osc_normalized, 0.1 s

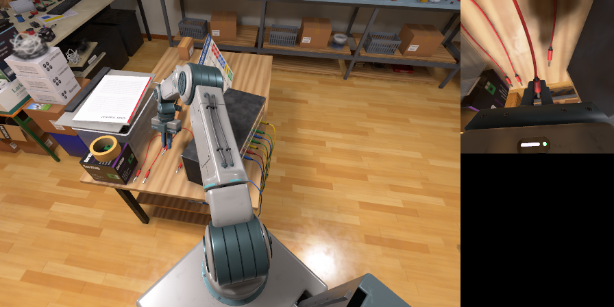R 618 -146 870, -19 35 -92, -87 -49 0, 12. Base. Head -44 52. Camera -22 97 1615, 44 -43 -79, -70 -72 0

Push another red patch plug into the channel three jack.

[-0.003, 0.002, 0.137, 0.000, 0.000, 0.000, 1.00, 0.000, 0.000, 0.000, 0.000, 0.000]
